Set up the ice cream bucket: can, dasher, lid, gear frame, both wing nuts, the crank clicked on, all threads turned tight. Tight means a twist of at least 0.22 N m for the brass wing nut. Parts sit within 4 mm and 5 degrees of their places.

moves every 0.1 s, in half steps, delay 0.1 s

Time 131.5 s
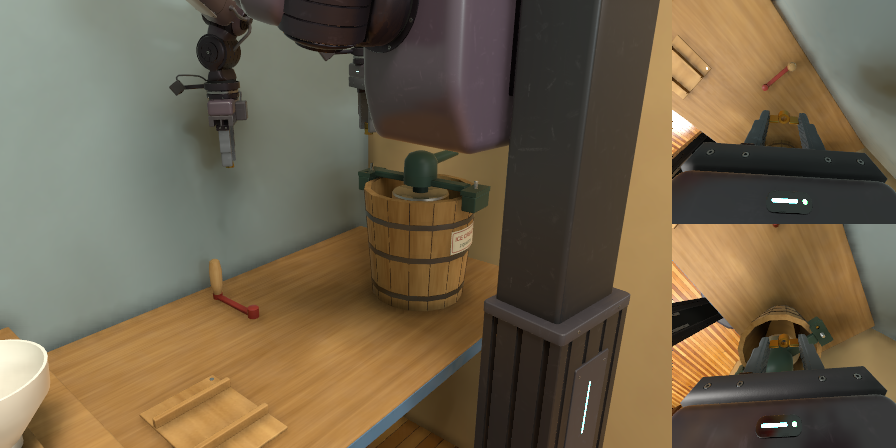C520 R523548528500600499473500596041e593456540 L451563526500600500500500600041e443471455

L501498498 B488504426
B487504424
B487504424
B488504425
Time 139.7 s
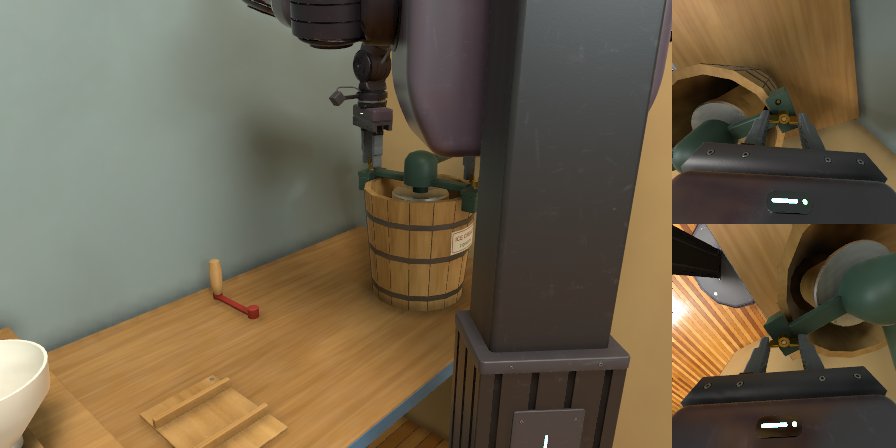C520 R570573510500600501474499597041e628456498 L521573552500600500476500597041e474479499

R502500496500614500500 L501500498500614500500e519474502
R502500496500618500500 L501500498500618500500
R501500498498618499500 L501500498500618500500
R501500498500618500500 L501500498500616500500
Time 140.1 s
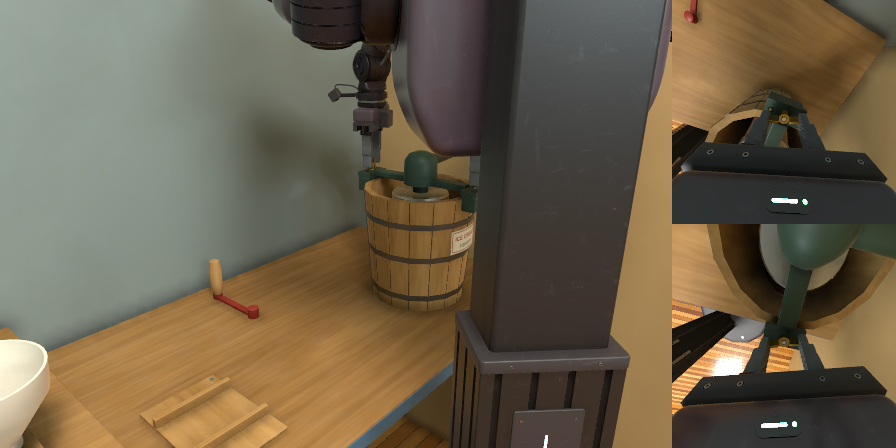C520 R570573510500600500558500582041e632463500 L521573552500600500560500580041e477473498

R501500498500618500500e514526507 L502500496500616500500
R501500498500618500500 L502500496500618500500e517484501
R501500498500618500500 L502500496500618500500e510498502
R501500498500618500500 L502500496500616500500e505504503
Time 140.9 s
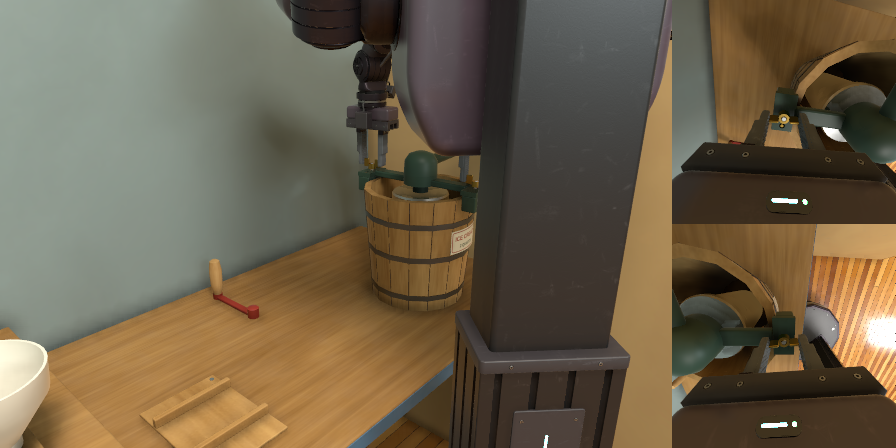C520 R570573510500600500567500425041e637474502 L521573552500600500565500424041e479469498

R504500497500568500500 L499500497500568500500e505504503
R504500497500524500500
hold
hold
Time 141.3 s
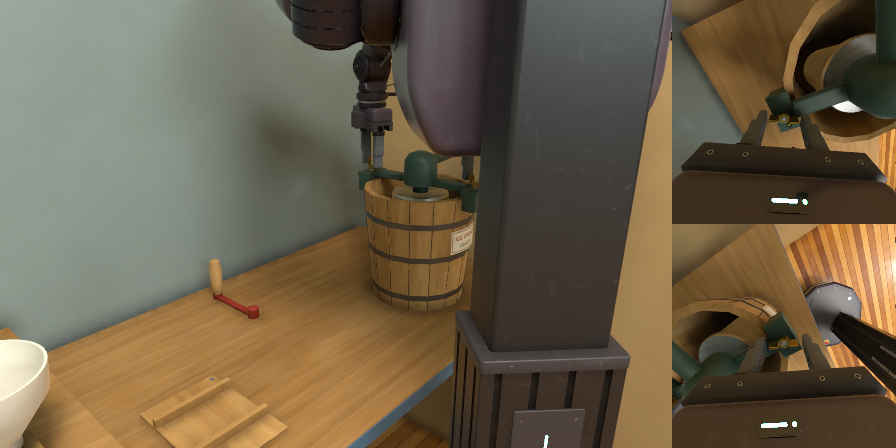C520 R571573510500600500540500409052e638476502 L521573552500600500539500408052e479469498

hold
hold
R499498497
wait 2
R501500498500450500500e496490500 L501498498500452500500
R501500498500400500500 L501498498500402500500
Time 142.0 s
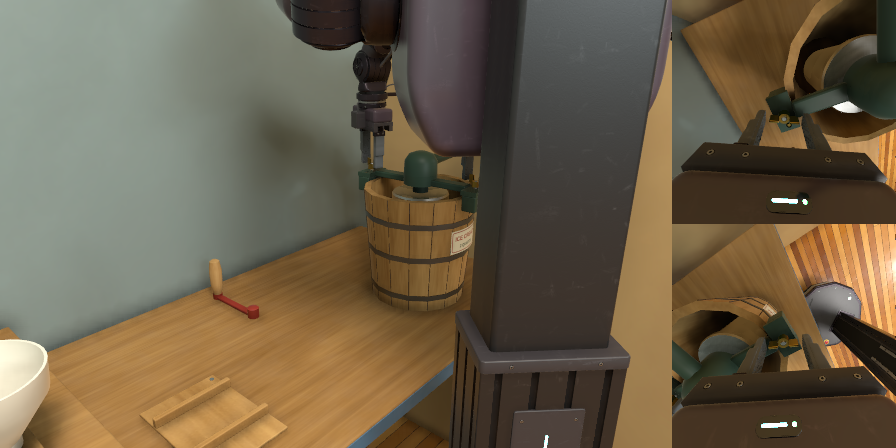C520 R570573510500600500546500411052e638476502 L521573552500600500544500410052e479469498

R499498497500384500500e487474499 L499500497500384500500
R499498497500384500500 L500500496502382501500
R499498497502384501500 L500498496502384501500
R501498498500382500500e488474497 L499498497500384500500
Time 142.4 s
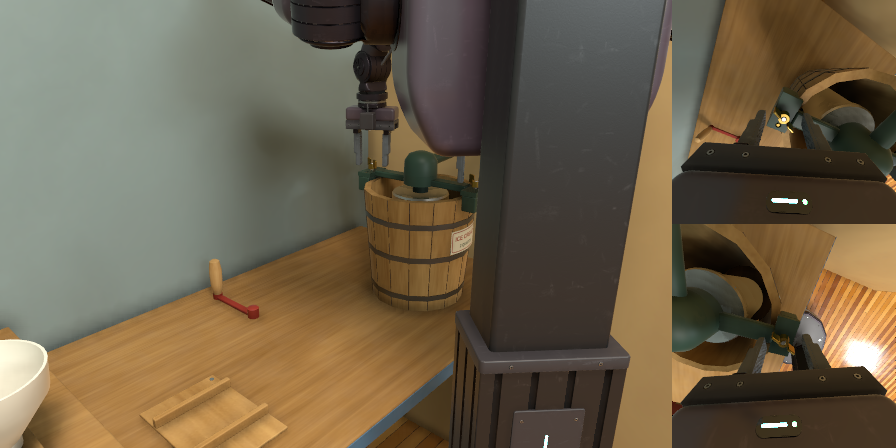C520 R570573510500600500599500490052e636470501 L521573552500600500599500487052e475477499

R501498498500384500500 L499498497500384500500e503518504
R501498498500384500500 L502500496500384500500e507506503
R501498498500382500500 L501498498500382500500e507502503
R501498498499382502500 L501498498500382500500e507502503
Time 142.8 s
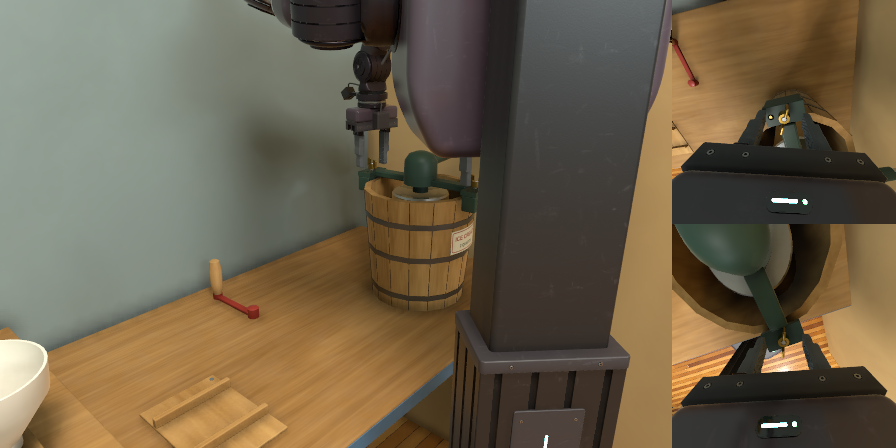C520 R570573510501600500570499571052e632464500 L521573552500600500572500570052e474479499

R501500498499384502500 L501498498500382500500e505504503
R501500498500384500500 L502498496500382500500e505504503
R502498496500382500500 L499498497500384500500e507504503
R499498497500390500476 L499500497500392500476e510496502
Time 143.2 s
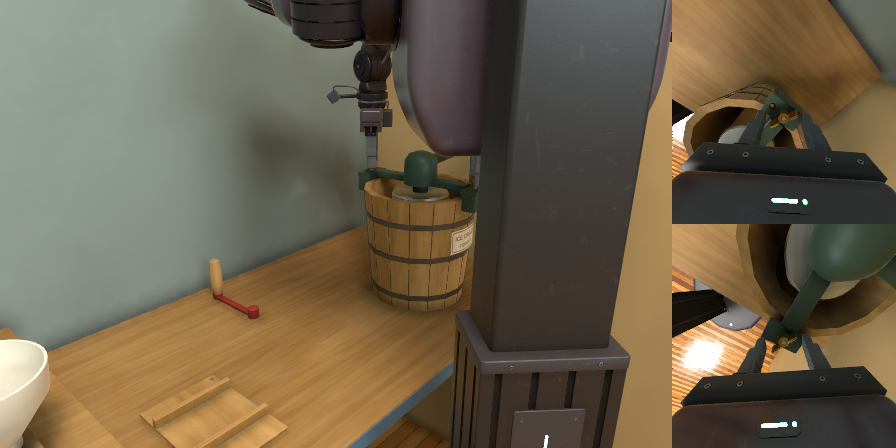C520 R570573510500600500499500600052e630459499 L521573552500600500501500600052e474479499

R499498497502434501500 L499500497500432500500
R501498498500478500500 L502498496
L502498496
R501500498500500500500 L501498498500500500500
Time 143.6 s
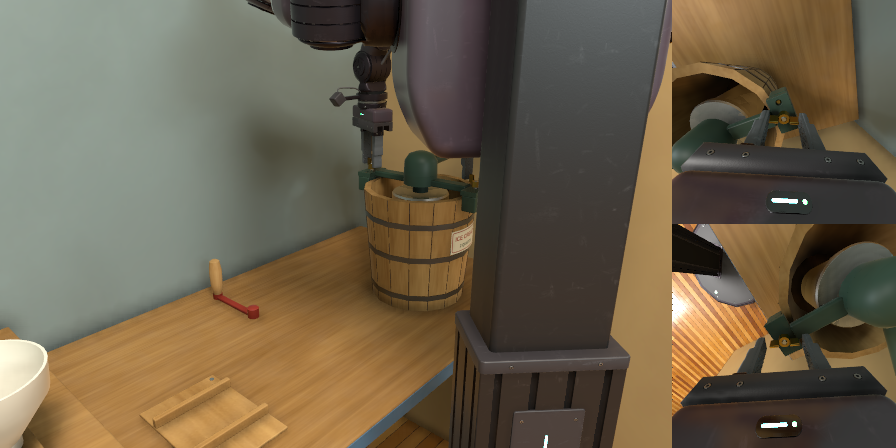C520 R570573510500600500459500591051e628456498 L521573552500600500461500592041e475479499

hold
hold
hold
R502500496500508500500 L501498498500508500500
R502500496500550500500 L501498498500550500500
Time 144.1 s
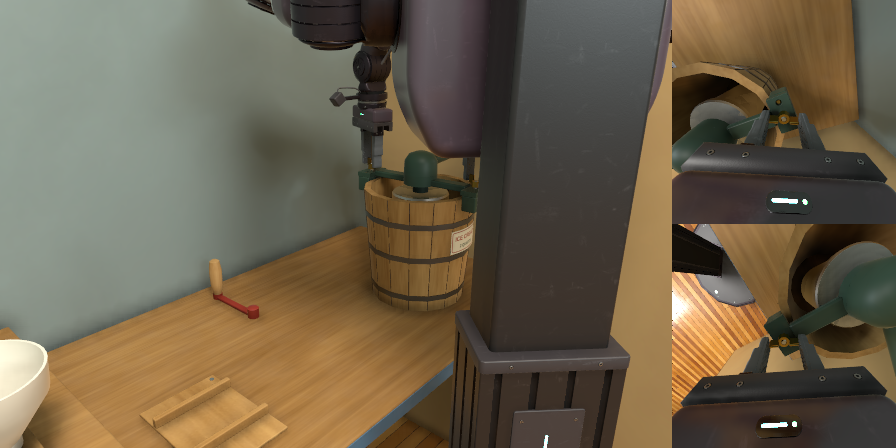C520 R570573510500600500461500592041e628456498 L521573552500600500463500593041e475479499

R502500496500594500500 L501498498500594500500e516480503
R502500496500614500500 L501498498500614500500
R501500498500618500500e514528509 L501498498500616500500
R501500498500618500500 L501498498500618500500e522472499
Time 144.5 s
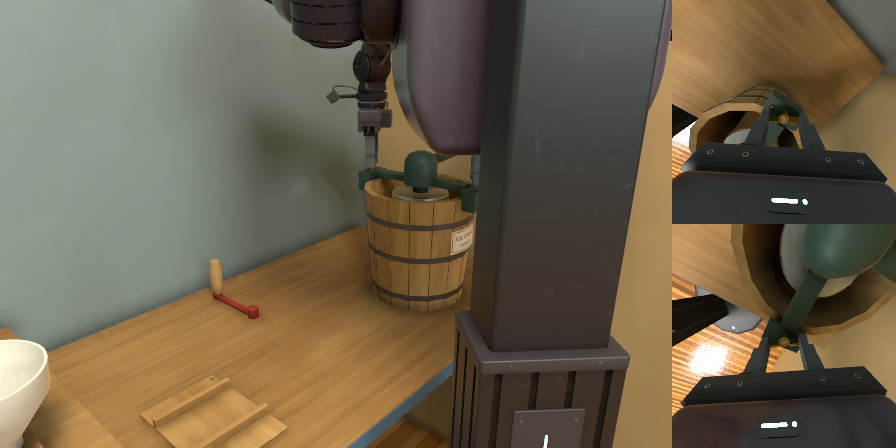C520 R570573510500600500528500596041e631460499 L521573552500600500530500595041e476475499

R501500498500620500500 L502498496500618500500
R501500498500618500500 L502498496500616500500e515486500
R501500498501618498500 L502498496500618500500e505502503
R501500498501618498500 L502498496500618500500e503506504
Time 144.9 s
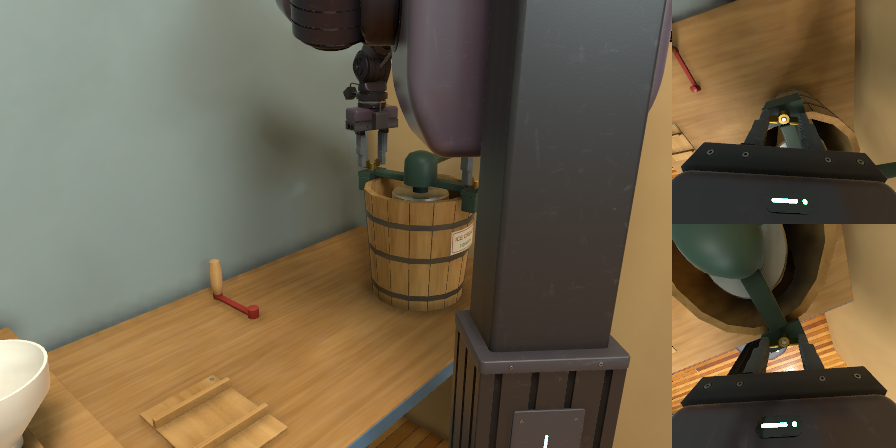C520 R570573510500600500596500527041e635468501 L521573552500600500597500525041e479470498

R501500498500618500500 L502498496500616500500e505502503
R501500498500616500500 L500498496500616500500e505502503
R503500499501616498500 L500498496500618500500e504504502
R503500499500618500500 L499498497500618500500e505504503
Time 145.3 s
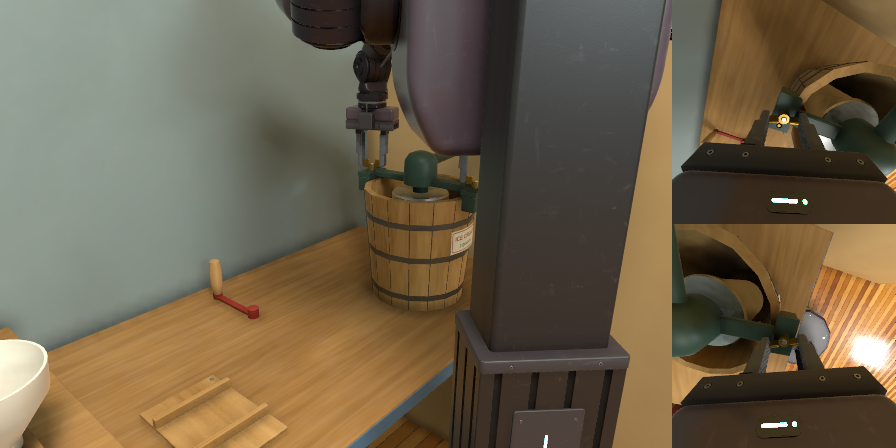C520 R570573510500600500582500442041e637473502 L521573552500600500580500440041e479469498

R504500497500610500511 L499498497500610500511e505504503
R504500497498568499500 L499498497500566500500
R504500497498524499500 L499498497500522500500e500514504
L499498497500504500500
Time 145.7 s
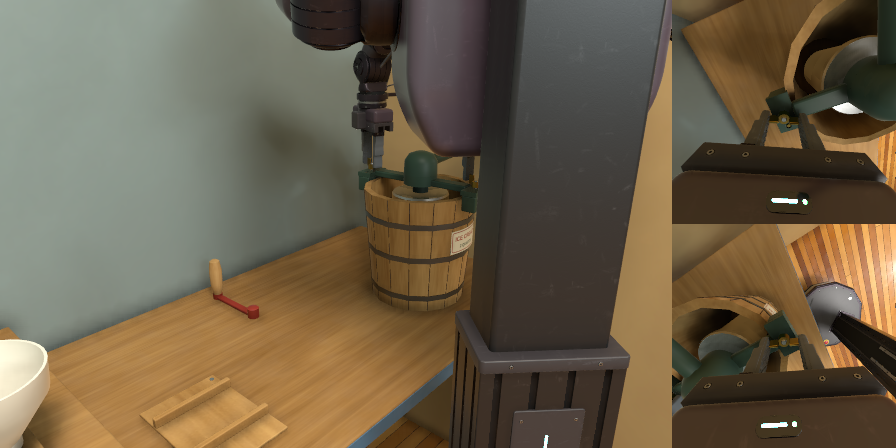C520 R570573510499600500541500409041e638476502 L521573552500600500539500408045e479469498

hold
R499500497500500500500
hold
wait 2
R501498498500450500500 L501498498500450500500
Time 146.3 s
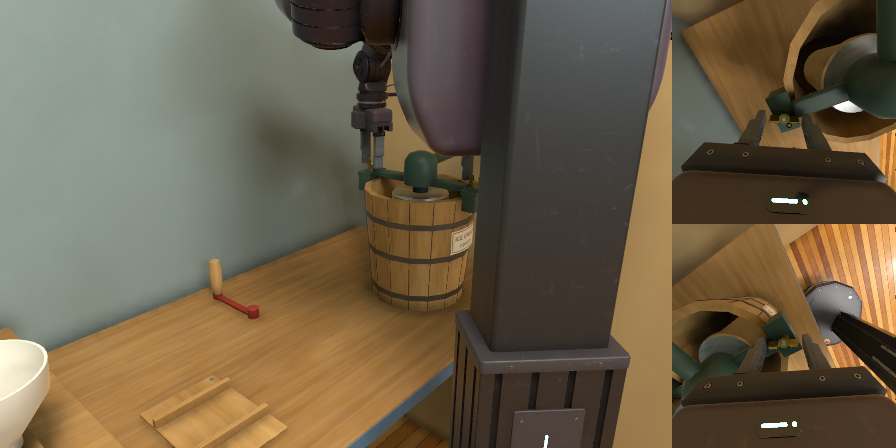C520 R570573510500600500540500408052e638477502 L521573552500600500538500408052e478471498

R501498498500400500500e487476499 L501498498500400500500
R499498497500384500500 L499500497500384500500
R499498497500382500500 L497500496500384500500
R501498498502382501500 L500500496500382500500
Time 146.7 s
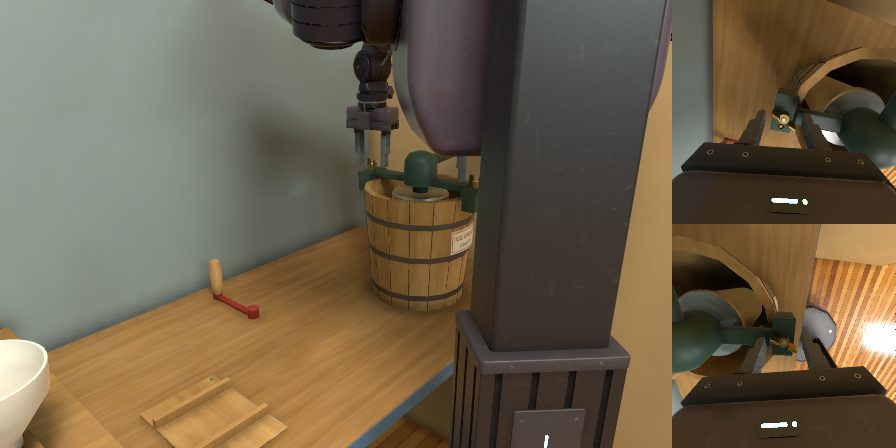C520 R570573510500600499595499467052e636472501 L521573552500600500594500465052e475477499

R501498498502384501500e488474497 L502498496500382500500e498522504
R501500498500384500500 L501498498500384500500e505504503
R501500498500382500500 L501498498502384501500e505504503
R501498498500382500500 L501498498500382500500e507504503
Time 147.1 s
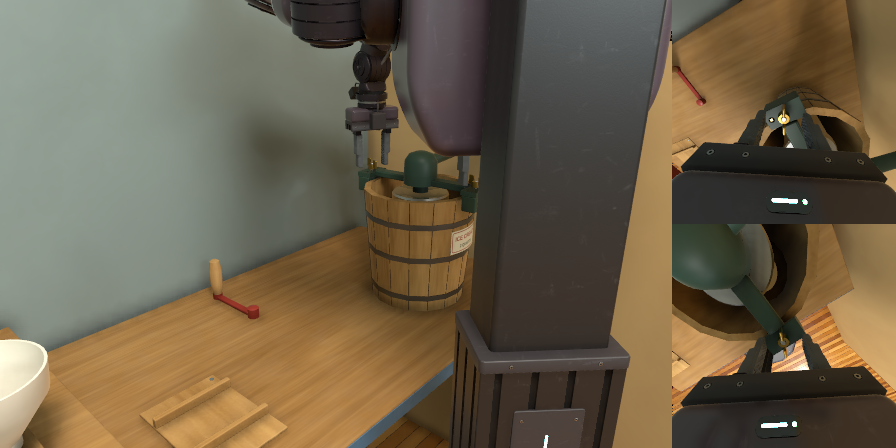C520 R570573510500600500585500553052e633466501 L521573552500600500586500551052e474479499

R501498498500382500500 L499498497500382500500e507502503
R499498497500384500500 L499498497500384500500e507504503
R500498496500384500500 L502498496500384500500e505504503
R501498498500382500500 L500498496500382500500e507506503
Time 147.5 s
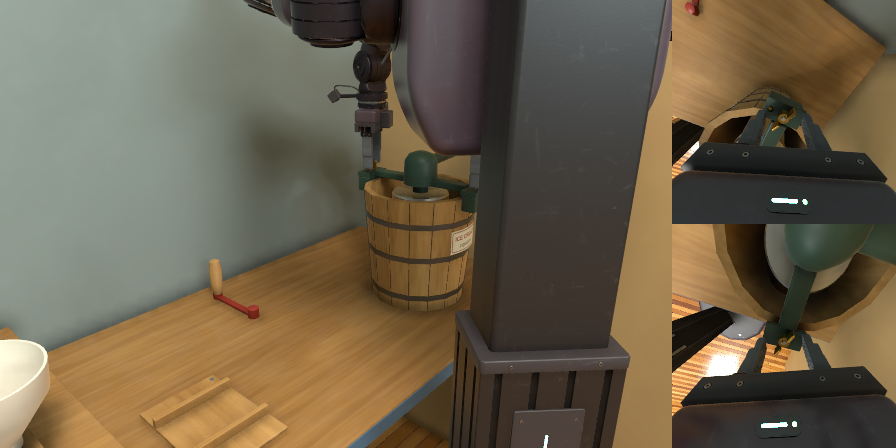C520 R570573510500600500511500599052e630460499 L521573552500600500513500599052e474480499

R501498498500390500476 L500500496500390500476e510498502
R501500498500434500500 L499500497500432500500
R501498498500478500500 L501496498500478500500
R501498498
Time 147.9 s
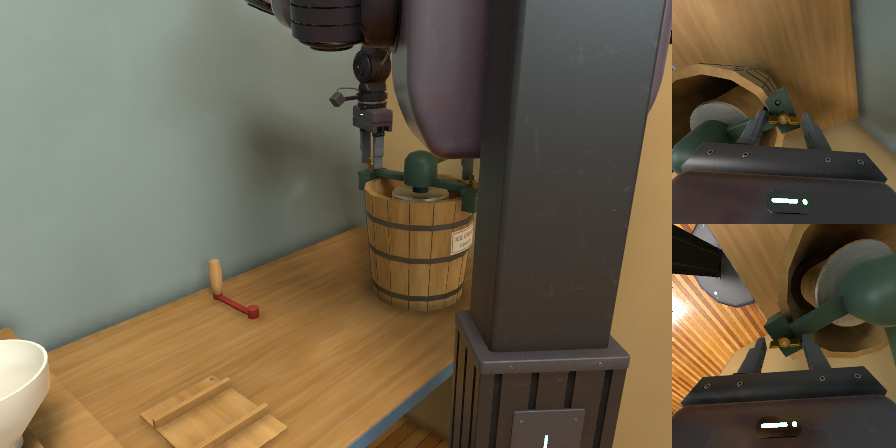C520 R570573510500600500460500591051e628456498 L521573552500600500461500592042e474479499

hold
hold
R502500496500508500500 L501500498500508500500
R502500496499550502500 L501500498500550500500
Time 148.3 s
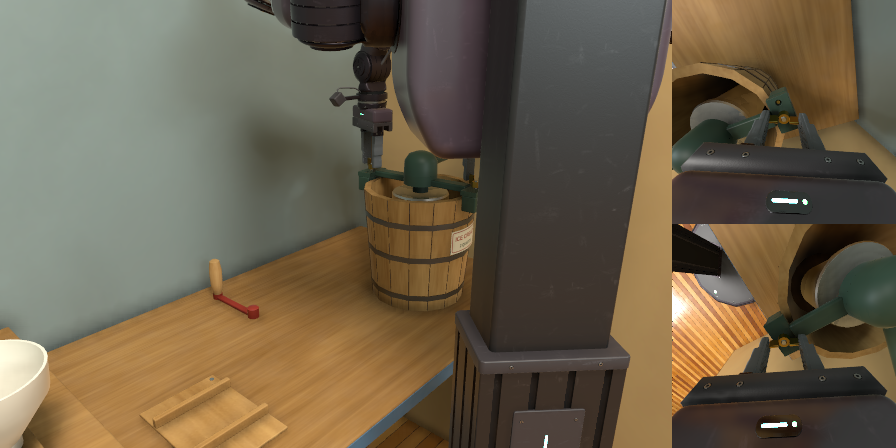C520 R570573510500600501462500592041e628456498 L521573552500600500464500593041e475479499

R502500496499594502500e514520509 L501500498500594500500
R502500496500614500500 L501500498500614500500
R501500498500618500500 L501500498500618500500
R501500498500620500500 L501500498500618500500e522474501
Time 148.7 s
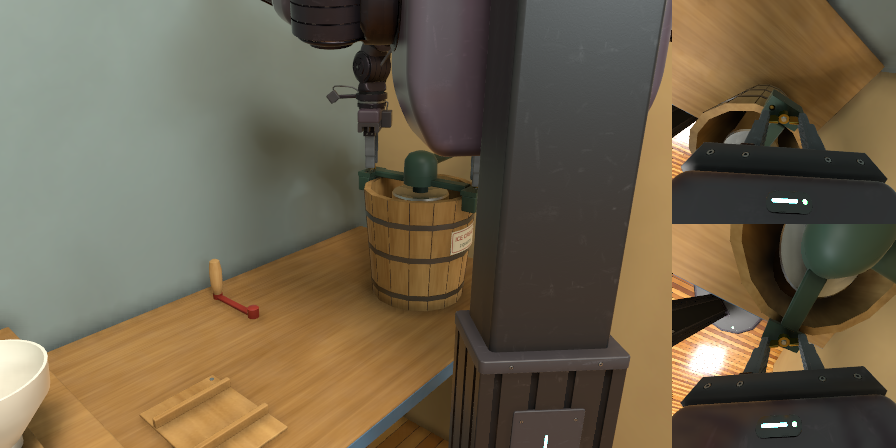C520 R570573510500600500539500592041e631462500 L521573552500600500542500591041e476474498

R501500498500618500500 L502500496500616500500
R501500498500618500500 L502500496500616500500
R501500498500618500500e511526505 L502500496500618500500e513494501
R501500498500616500500 L502500496500618500500e505504503
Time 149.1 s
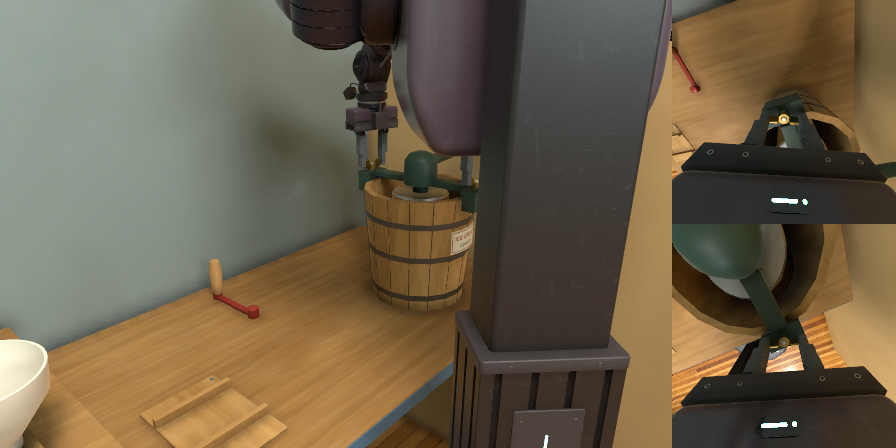C520 R570573510500600500593500537041e634467501 L521573552500600500594500535041e479469498

R501500498500618500500 L502500496500616500500e503508504
R501500498500618500500 L500500496500616500500e503508504
R503500499500618500500 L500500496500618500500e504504502
R503500499500618500500 L500500496500618500500e507504503
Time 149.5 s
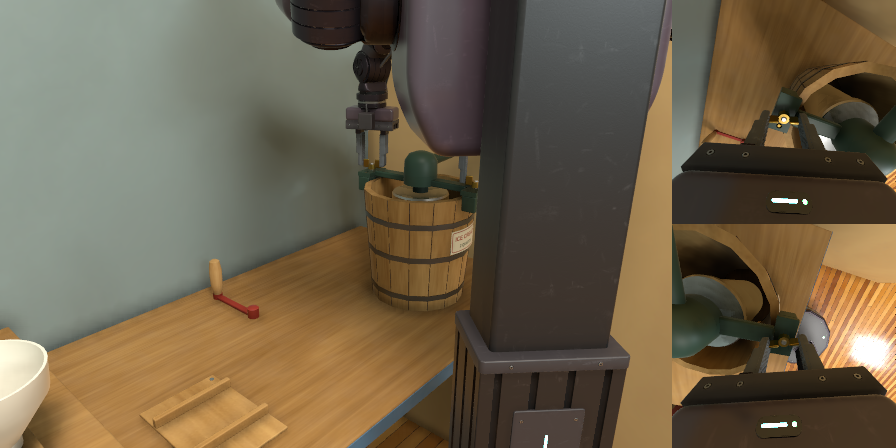C520 R570573510500600500587500451041e636472501 L521573552500600500586500449041e479470498

R504500497500610500511 L499500497500608500511e503508504
R504500497500568500500 L499500497500568500500
L499500497500524500500
R504500497500504500500
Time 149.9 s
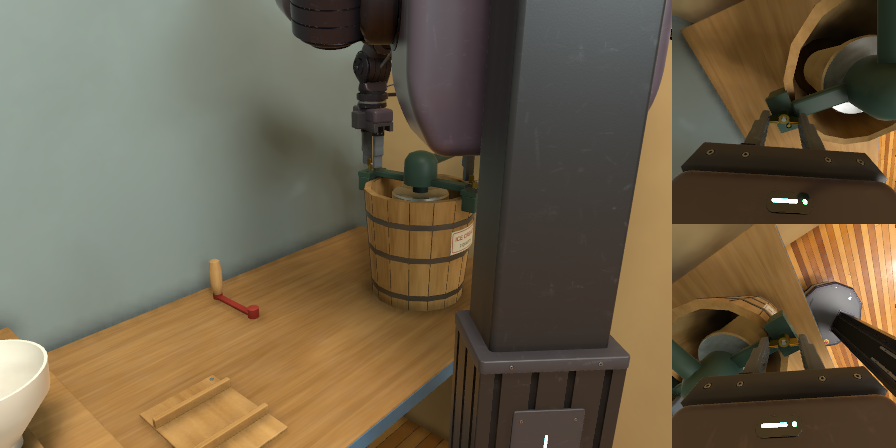C520 R570573510500600500540500408049e638476502 L521573552500600500538500408041e479470498

hold
hold
hold
hold
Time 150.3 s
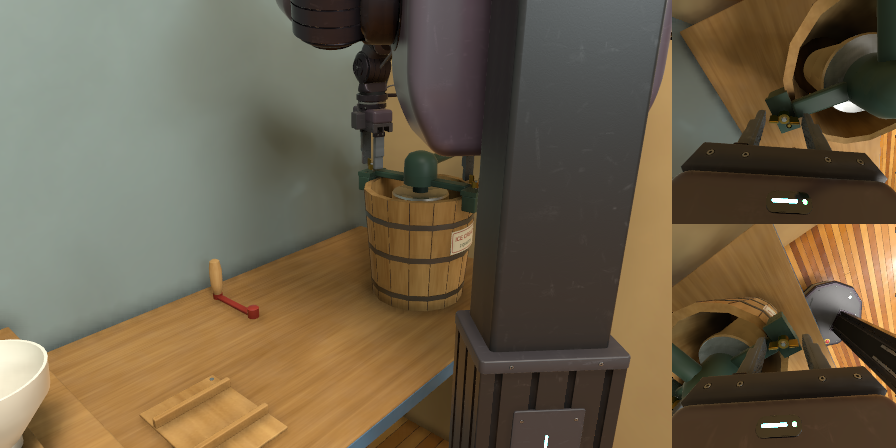C520 R571573510500600499540500408052e638476502 L521573552500600500538500408052e479470498

hold
R499498497500450500500 L501498498500450500500
R499500497500400500500 L501498498500400500500
R498500499500384500500e489478499 L499500497500384500500
R500498500502384501500 L499498497502384501500
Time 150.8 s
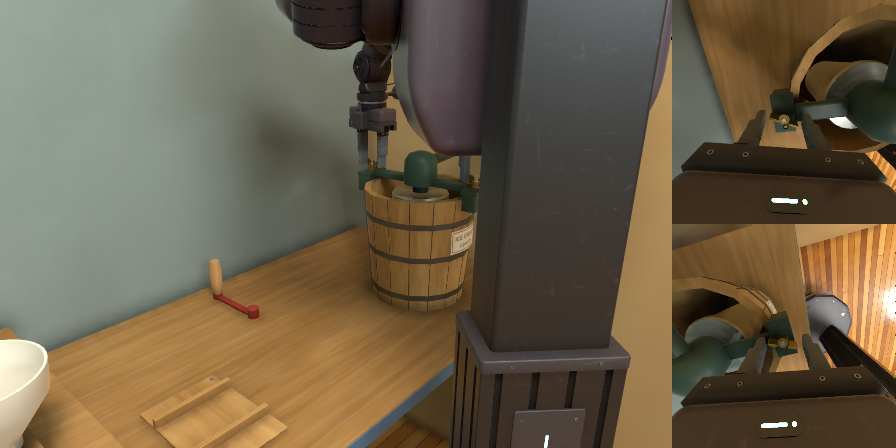C520 R570573510500600499578500437052e637473502 L521573552500600500577500436052e477474498

R501498498502382501500e488472497 L499498497502384501500
R502498496500382500500 L500498496500384500500
R501498498500382500500 L500498496500382500500e503516504
R501500498500384500500 L501500498500382500500
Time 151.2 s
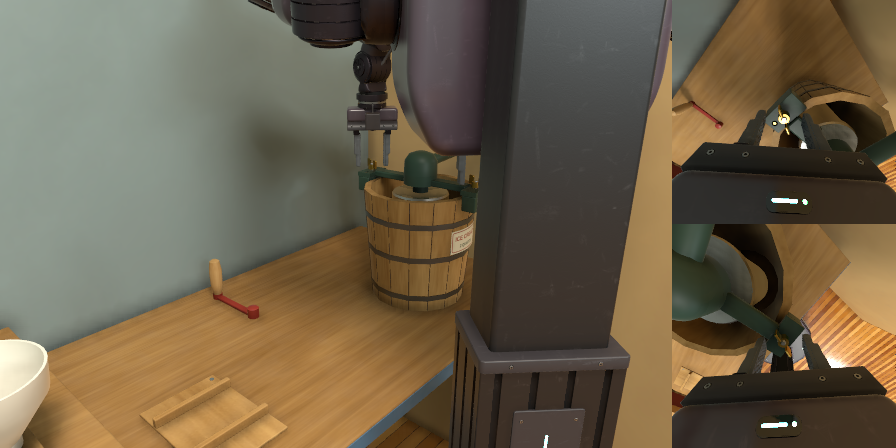C520 R570573510500600500599500511052e635469501 L521573552500600500600500509052e474479499

R501498498500384500500e485474495 L503498499500384500500e509502504
R499498497500384500500 L500500496500384500500e509500504
R500498496500382500500 L500498496500382500500e507502503
R502500496500382500500 L499498497500382500500e508498502
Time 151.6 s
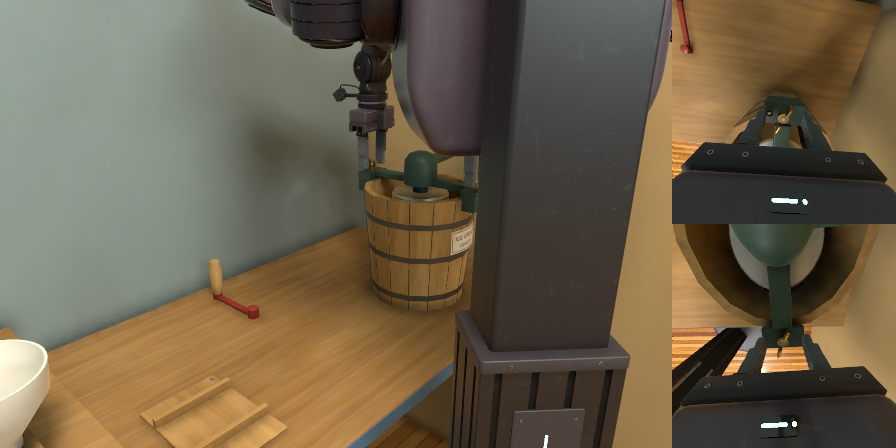C520 R570573510500600500554500584052e632463500 L521573552500600500555500583052e474480499

R501500498500384500500 L501498498500384500500e507506503
R501498498499392502476 L501498498500392500476e505502503
R500498500499432502500 L499498497500432500500
R501500498500476500500 L502498496500476500500
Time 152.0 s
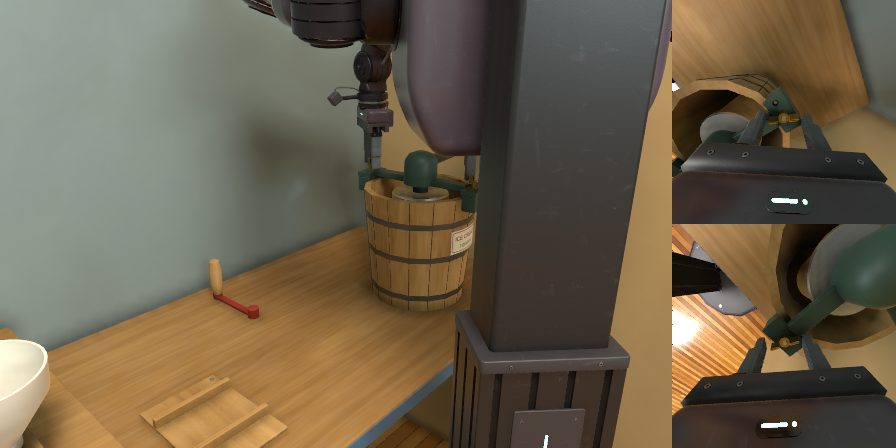C520 R570573510500600500464500593052e628457498 L521573552500600500466500594052e474479499

R501498498
hold
hold
R502498496500508500500 L499500497500510500500
